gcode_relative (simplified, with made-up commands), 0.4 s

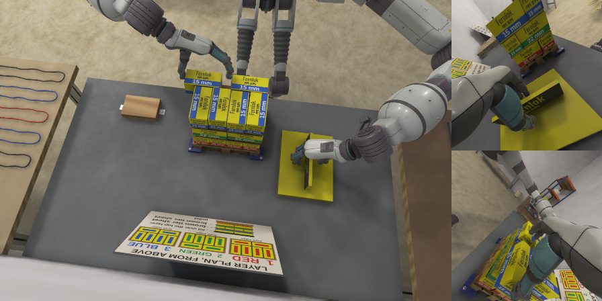R 489 -232 249, 28 22 -94, 1 97 23, 119, tips 22 -21 148, 30 141 147, 6 137 151. L 693 148 65, 1 0 -100, 7 100 0, 55, tips 22 -19 153, 30 -92 154, 6 -96 154. Camera 1075 -135 1037, -38 -2 -93, -6 100 1

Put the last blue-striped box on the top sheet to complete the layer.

T1 G91 G1 X1.7 Y27.5 Z0.3 A0.5 B0.0 C-0.2 S119.0
T1 M100 (index) -0.1 -2.9 1.9
T2 G91 G1 X0.1 Y0.1 Z0.0 A0.0 B0.0 C0.0 S42.0
T2 M100 (thumb) 0.0 -4.7 0.0
T2 M100 (index) -0.1 5.1 0.0
T2 M100 (middle) -0.4 6.5 0.0
